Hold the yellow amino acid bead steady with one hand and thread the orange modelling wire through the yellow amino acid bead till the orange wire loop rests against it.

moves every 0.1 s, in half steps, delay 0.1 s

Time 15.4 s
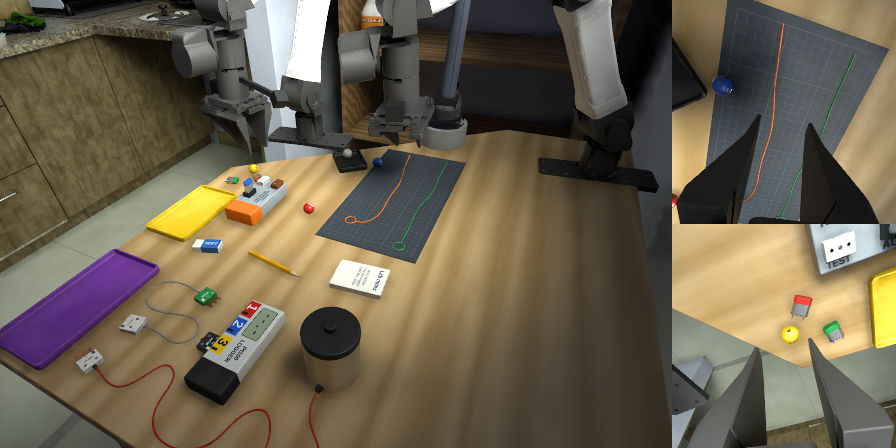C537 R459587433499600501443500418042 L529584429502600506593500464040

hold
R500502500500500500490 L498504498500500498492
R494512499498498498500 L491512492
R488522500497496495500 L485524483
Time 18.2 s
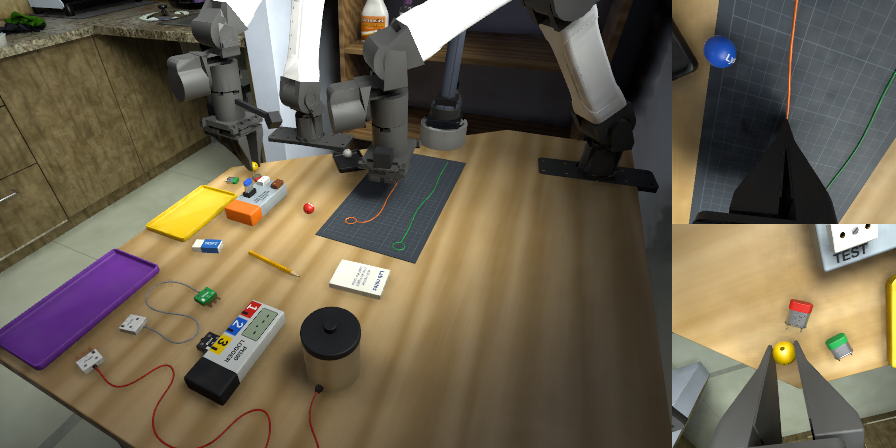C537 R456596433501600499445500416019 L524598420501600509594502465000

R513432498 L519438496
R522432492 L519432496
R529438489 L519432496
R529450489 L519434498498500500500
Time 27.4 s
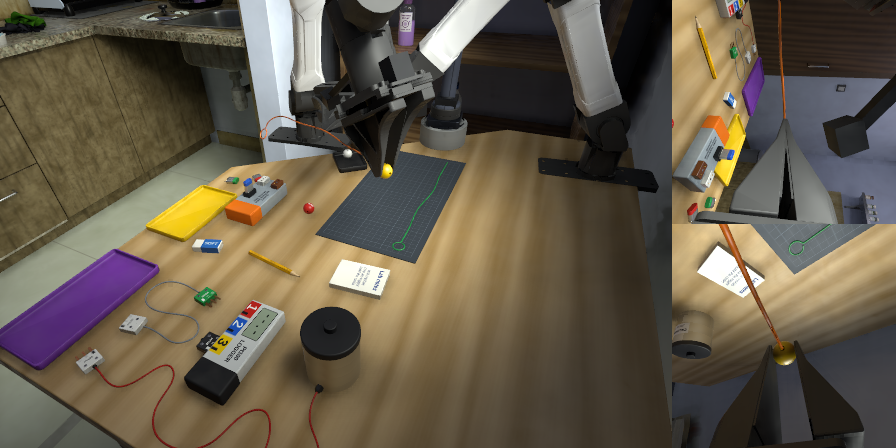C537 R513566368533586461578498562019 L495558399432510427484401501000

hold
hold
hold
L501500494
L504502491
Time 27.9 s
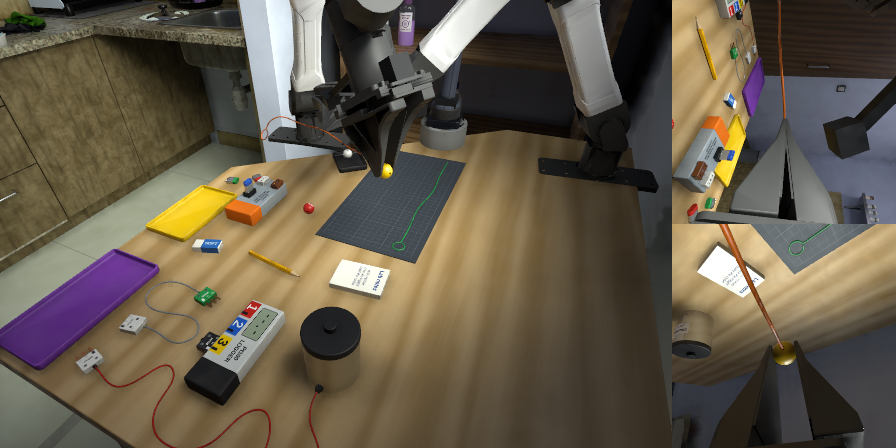C537 R513566368533586461578498562019 L495558398433510427484401501000

L506504489
L506504489
hold
hold
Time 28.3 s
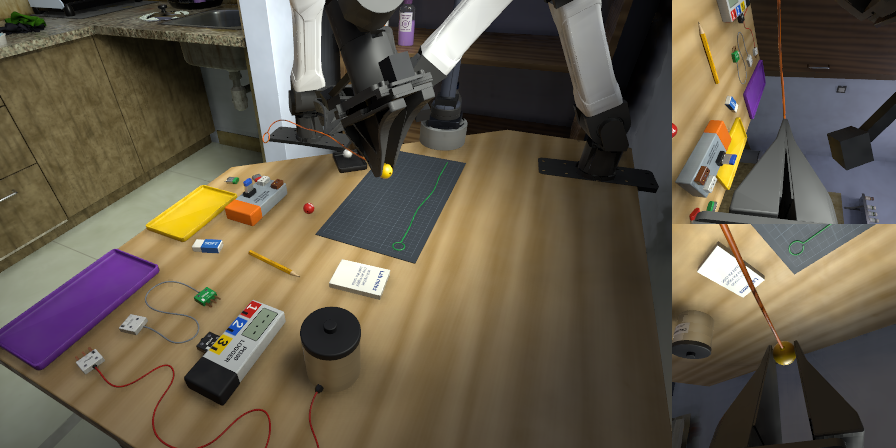C537 R513566368533586461578498562019 L496559397433510427484401501000

hold
hold
L498496500
L503496496
L507496493
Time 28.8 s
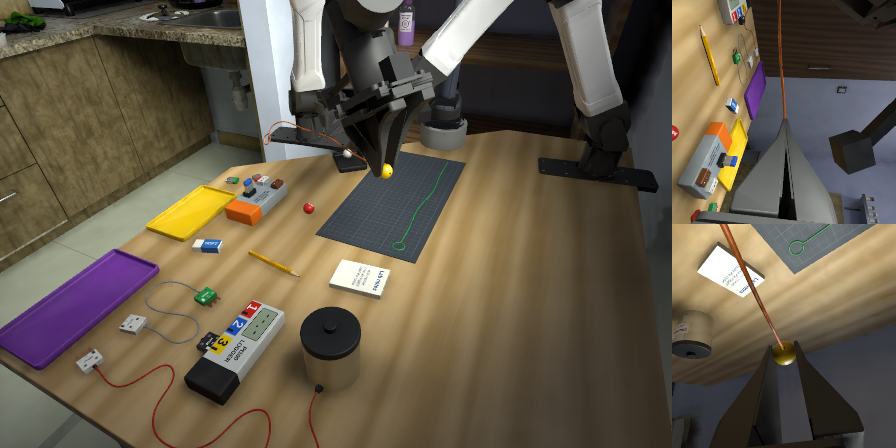C537 R513566368533586461578498562019 L496559396433510427484401501000

hold
L503500496
hold
hold
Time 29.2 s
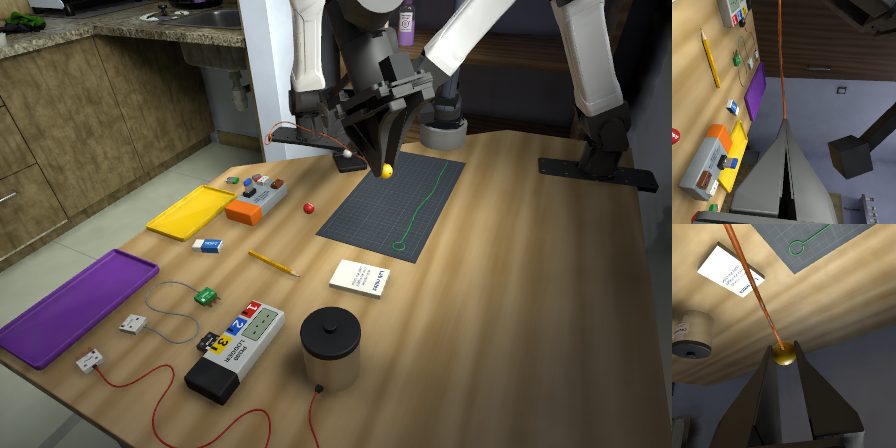C537 R513566368533586461578498562019 L497559395433510427484401501000

hold
L504498493
L511498486
L517500477
L522500474
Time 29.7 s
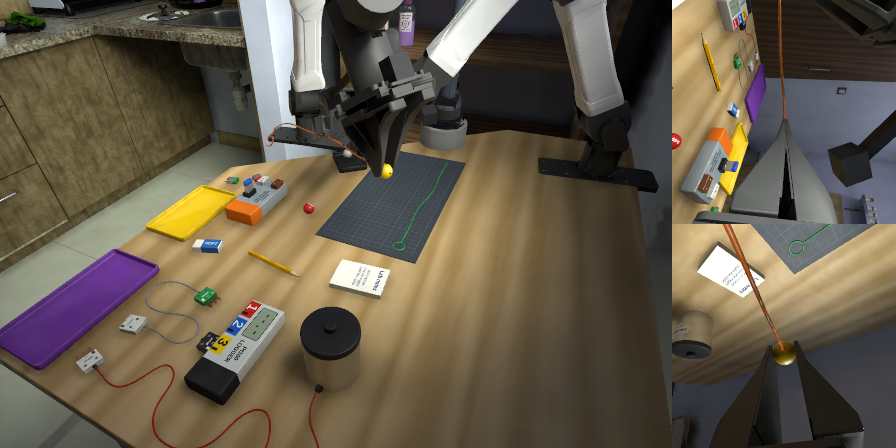C537 R513566368533586461578498562019 L499559394433510427484401501000

L524498470
L525498468
L525498468
L527500467
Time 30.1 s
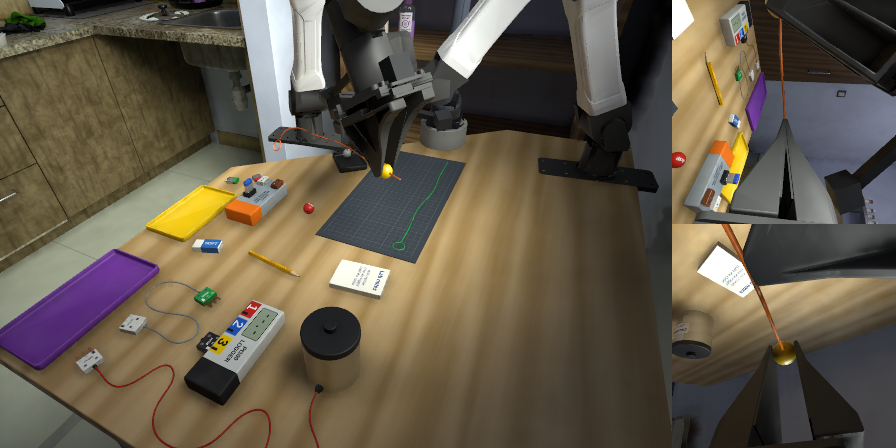C537 R513566368533586461578498562019 L503559388432510427484401501000

L527500467
L525500466
L522500472
L516500479
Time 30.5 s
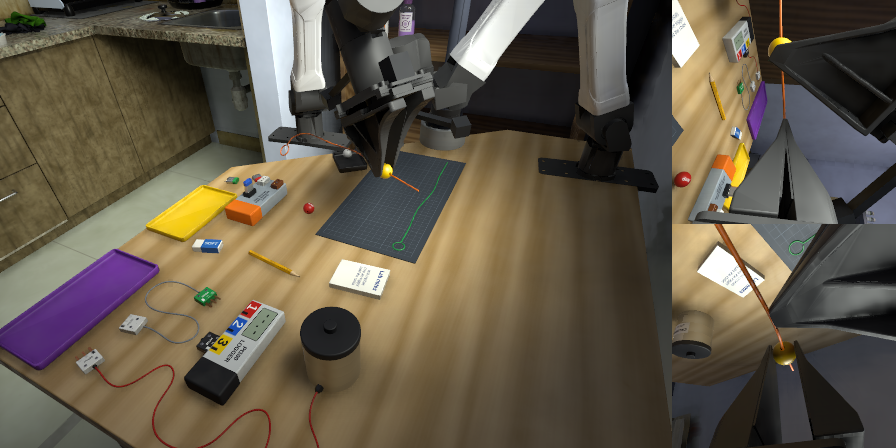C537 R513566368533586461578498562019 L508559382432510427484401501000

L511500488
hold
L505500495
hold
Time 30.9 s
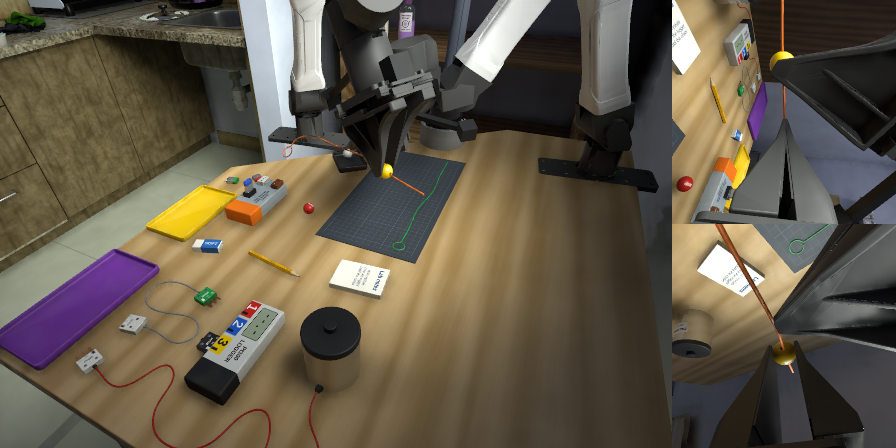C537 R513566368533586461578498562019 L509559380432510428484401501000

hold
L505498497
hold
hold
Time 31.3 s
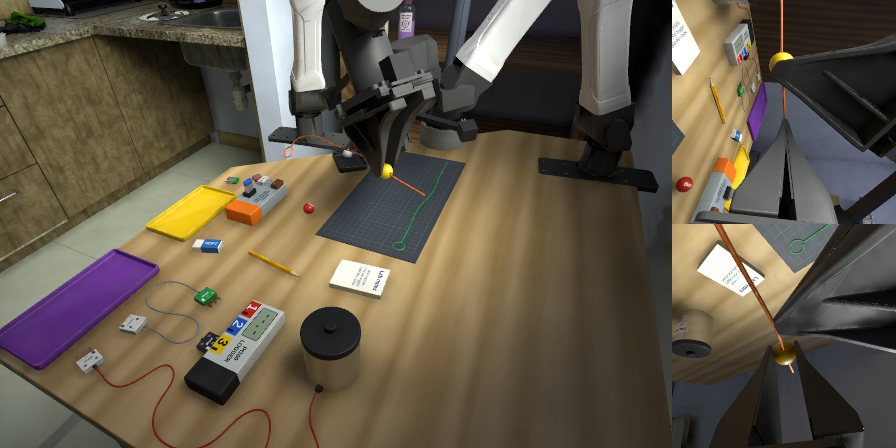C537 R513566368533586461578498562019 L509559380432510428484401501000

L505500497500498500528
hold
hold
hold
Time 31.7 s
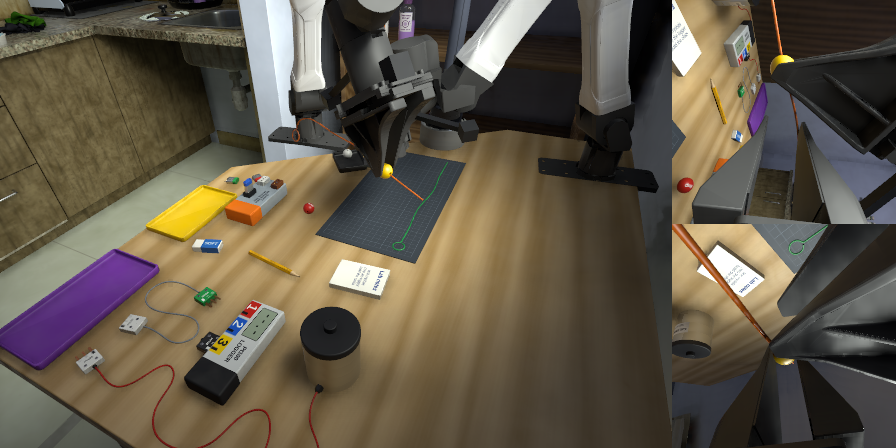C537 R513566368533586461578498562019 L509559380432510428484401501028

L504498501
L515496507
L531492516
L551490522502500500500
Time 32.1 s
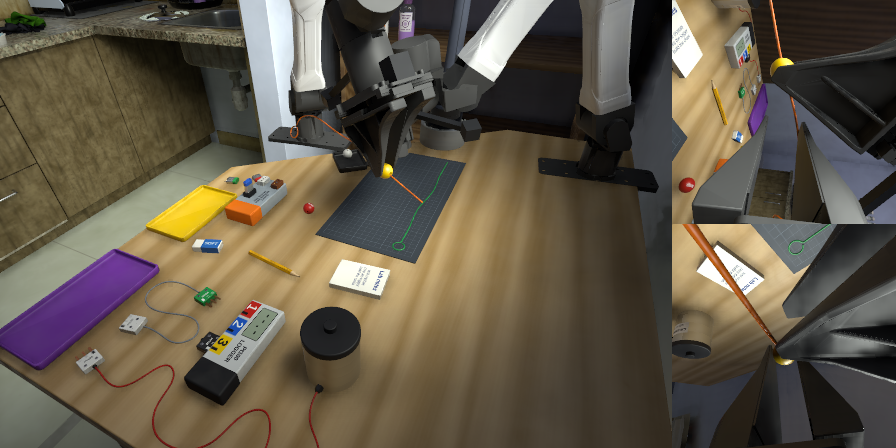C537 R513566368533586461578498562019 L511559381431511428484401501028

L561490520504506503500
L562498494507516505500
L556504464511528508500
L553506447513534509500
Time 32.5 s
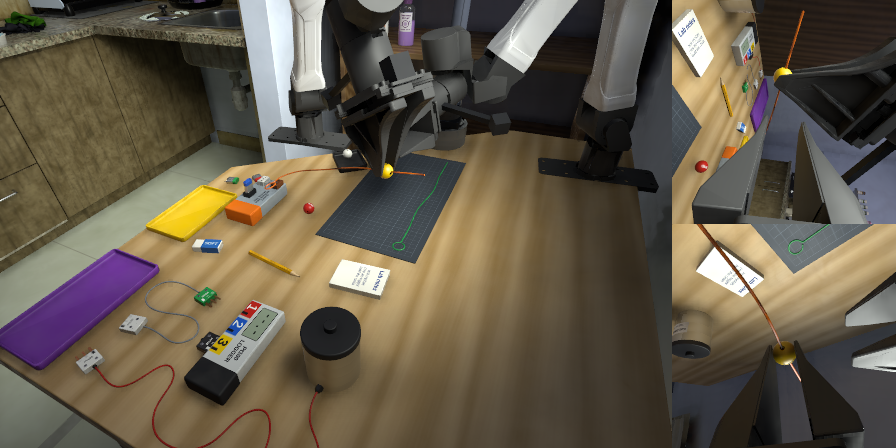C537 R513566368533586461578498562019 L522558382427511433486401499028

L547504446513536509500
L526506442513530507500
L499508445509522504500
L477510453506512501500
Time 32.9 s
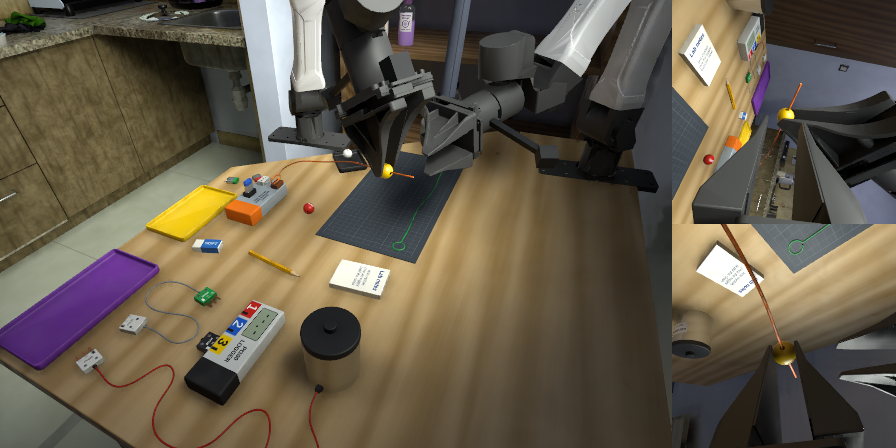C537 R513566368533586461578498562019 L528559371414512450490401494028

L465510462
L469508473
L480506480
L488502489
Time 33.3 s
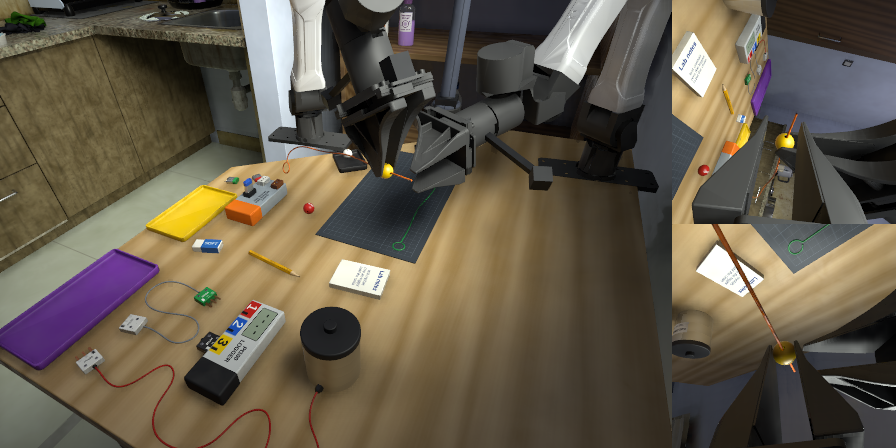C537 R513566368533586461578498562019 L523560364412512454490401493028

hold
hold
hold
hold
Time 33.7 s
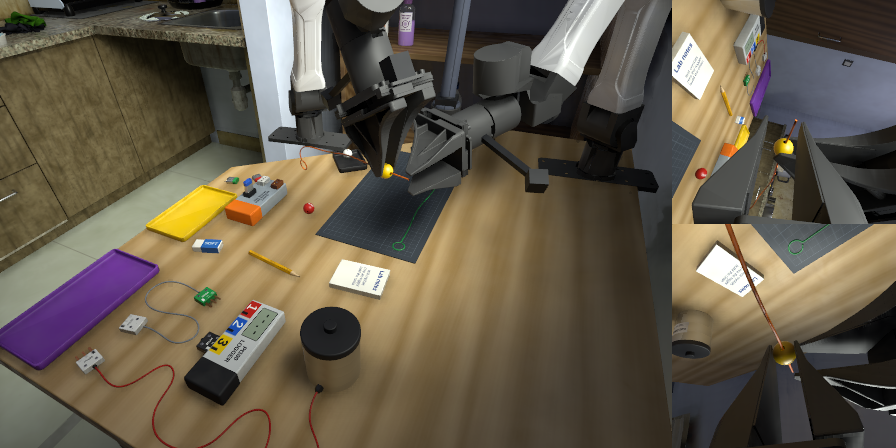C537 R513566368533586461578498562019 L522560364412512453490401493028

hold
hold
hold
hold
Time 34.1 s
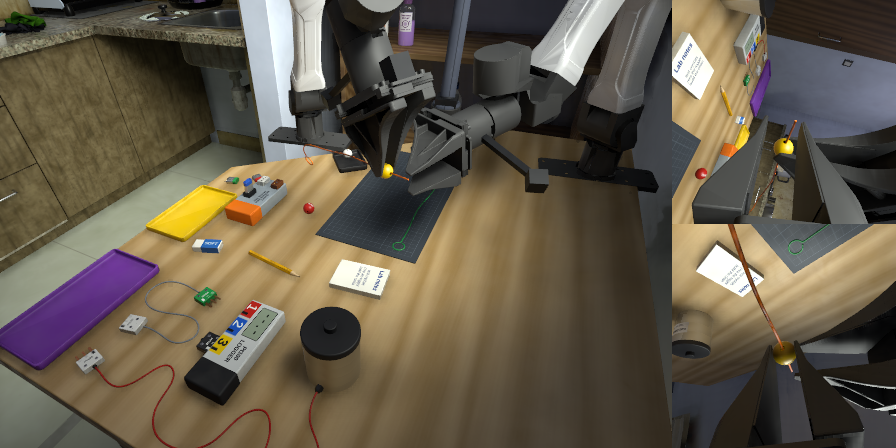C537 R513566368533586461578498562019 L522560364412512453490401493028

hold
hold
hold
hold
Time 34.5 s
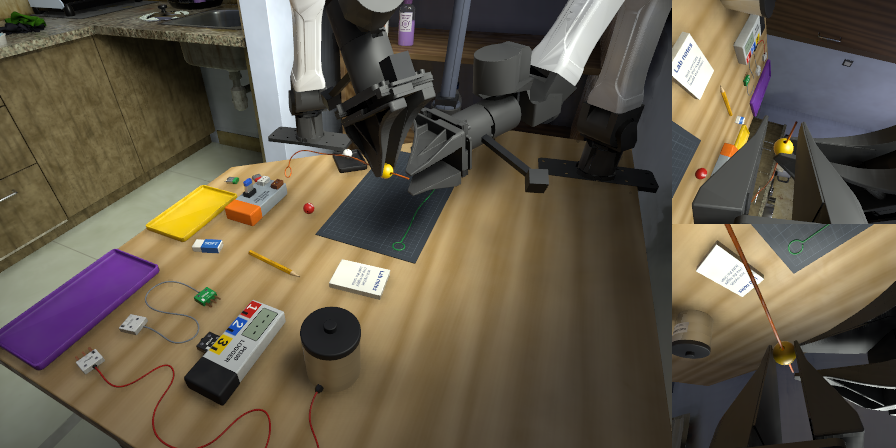C537 R513566368533586461578498562019 L522560364412512453490401493028

L498494500
L498488498502502500472
hold
L500496500
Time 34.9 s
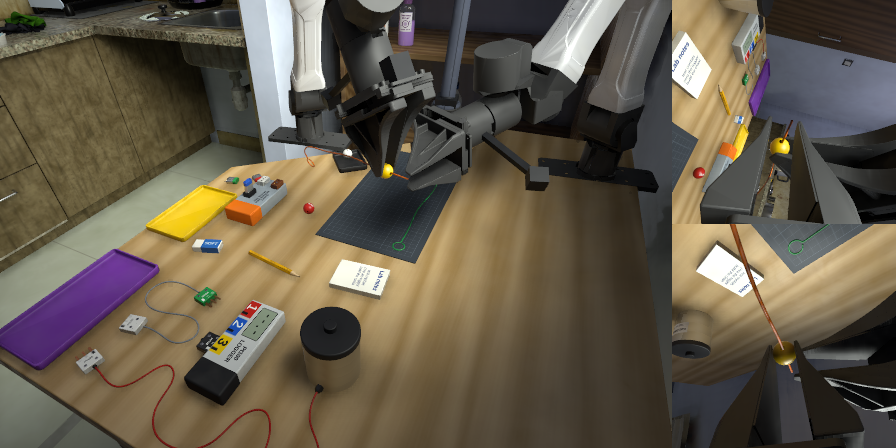C537 R513566368533586461578498562019 L522559363412512454490401492011

L500498500500500500500
L500498500
hold
hold
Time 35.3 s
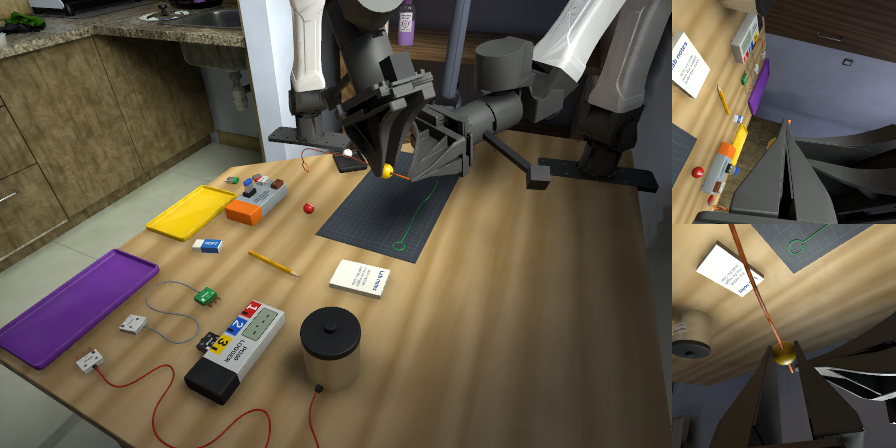C537 R513566368533586461578498562019 L522558363412512454490401493000

hold
hold
hold
hold
